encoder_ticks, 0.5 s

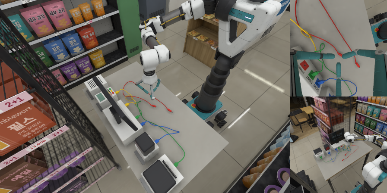R joints 64 37 -70 114 70 -100 -56, 533 -114 79, 0 0 -100, -60 80 0, 24, tips 0 -19 167, 16 9 167, -16 9 167. Torso joints 338. Base. Camera 831 341 801, -30 -52 -80, -82 56 -6
2776,2475,1249,3347,2841,909,1407,24,0,-19,167,16,9,167,-16,9,167,338,0,0,2048

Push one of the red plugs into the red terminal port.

2757,2473,1235,3334,2816,930,1399,24,0,-18,168,16,9,168,-16,9,168,338,0,0,2048
